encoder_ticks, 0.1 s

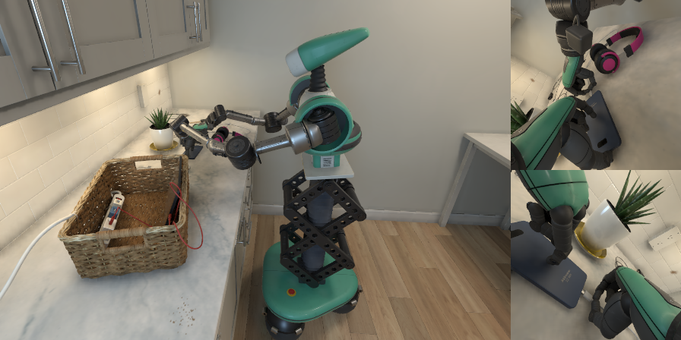R joints 43 35 -36 104 14 -83 37, 589 -219 915, 12 -18 -98, 99 -8 14, 0, tips 17 39 108, 19 50 109, 7 46 63, -10 44 55, -22 42 51. L joints 74 8 -58 56 86 -68 -60, 596 -69 933, 15 -10 -98, 4 99 -10, 45, tips 17 -5 124, 15 -86 125, 6 -44 74, -10 -40 67, -21 -39 59. Torso joints 259. Base. Camera 211 1142 1494, 5 -88 -47, -100 -6 1
2535,2443,1640,3226,2205,1102,2472,0,17,39,108,19,50,109,7,46,63,-10,44,55,-22,42,51,2888,2144,1388,2687,3031,1274,1363,45,17,-5,124,15,-86,125,6,-44,74,-10,-40,67,-21,-39,59,259,0,0,2048

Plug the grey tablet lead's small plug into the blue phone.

2537,2443,1641,3219,2208,1107,2468,0,20,57,96,24,33,96,7,46,62,-11,44,55,-22,42,51,2885,2137,1379,2669,3025,1273,1356,29,19,-12,124,16,-86,126,6,-44,74,-10,-40,67,-22,-39,58,258,0,0,2048
